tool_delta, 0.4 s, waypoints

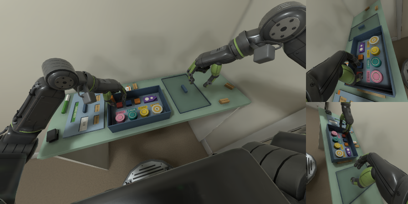R 180 265 308, 1 100 0, -87 1 49, 35, tips 15 22 125, 24 72 125, 7 72 125, -10 40 66, -21 39 59. L -160 363 288, -1 100 1, -72 0 -70, 23, tips 15 -29 124, 24 -67 125, 6 -67 125, -10 -40 65, -21 -39 59. Base. Head -15 52. Camera 1266, 0 79 62, 100 0 0

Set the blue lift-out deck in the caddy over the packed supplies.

R500500500500500500499t500500500i500500500m500500500r500500500l500500500 L408575503499510533495t500498501i500503500m500503501r500500500l500500500 B500500500
